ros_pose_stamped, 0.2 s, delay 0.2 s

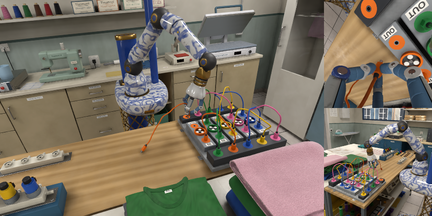R 458 189 140, -9 -30 -95, 95 26 -18, 9, tips 0 -12 143, 10 6 143, -12 6 144. Base. Camera 1201 -126 612, -85 21 -48, 28 96 -7
pose: {position: {x: 0.4579, y: 0.1894, z: 0.1400}, orientation: {x: 0.590, y: 0.792, z: -0.149, w: 0.052}}
gripper: {position: 0.0092}
thumb: {thumb_x: 0.0000, thumb_y: -0.0125, thumb_z: 0.1435}
index: {index_x: 0.0102, index_y: 0.0064, index_z: 0.1428}
middle: {middle_x: -0.0117, middle_y: 0.0063, middle_z: 0.1438}
base: {forward: 0.0000, left: 0.0000, turn_left: 0.000}

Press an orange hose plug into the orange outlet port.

pose: {position: {x: 0.4590, y: 0.2079, z: 0.1394}, orientation: {x: 0.748, y: 0.641, z: -0.169, w: 0.021}}
gripper: {position: 0.0275}
thumb: {thumb_x: -0.0010, thumb_y: 0.0172, thumb_z: 0.1213}
index: {index_x: -0.0169, index_y: -0.0096, index_z: 0.1198}
middle: {middle_x: 0.0223, middle_y: -0.0187, middle_z: 0.1068}
base: {forward: 0.0000, left: 0.0001, turn_left: 0.000}
